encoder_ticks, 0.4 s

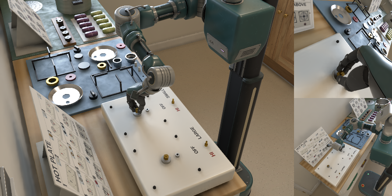R joints 89 4 -98 93 75 -117 157, 474 57 962, 0 0 -100, 35 -94 0, 6, tips 13 36 124, 23 56 125, 6 58 124, -10 43 56, -22 42 51. Torso joints 712. Base. Camera 812 875 1767, -32 -69 -65, -90 43 -2
3059,2090,934,3109,2899,722,3835,6,13,36,124,23,56,125,6,58,124,-10,43,56,-22,42,51,712,0,0,2048

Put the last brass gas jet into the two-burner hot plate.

3091,2089,902,3118,2921,757,3826,4,13,36,124,23,57,125,6,59,124,-10,43,56,-22,42,51,712,0,0,2048
